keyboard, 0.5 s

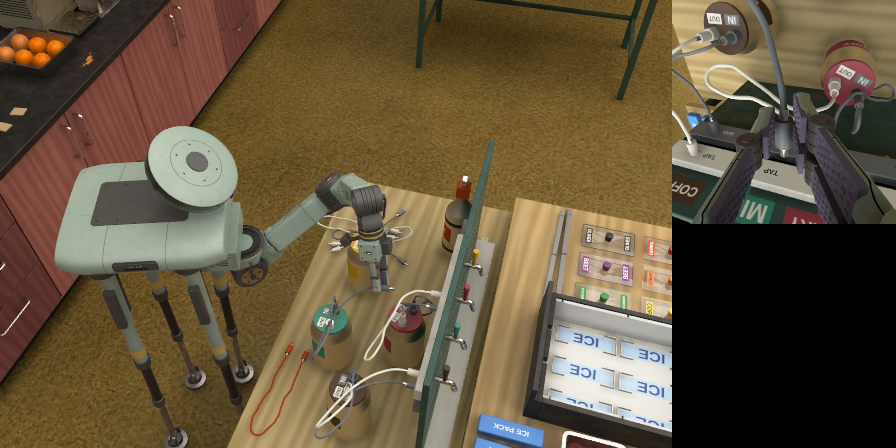R 55 1385 1027, 10 95 -31, 31 27 91, 16. Base. Camera 1822, -3 75 67, 100 4 0

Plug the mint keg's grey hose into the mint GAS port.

> x16 B 7 1 0.0
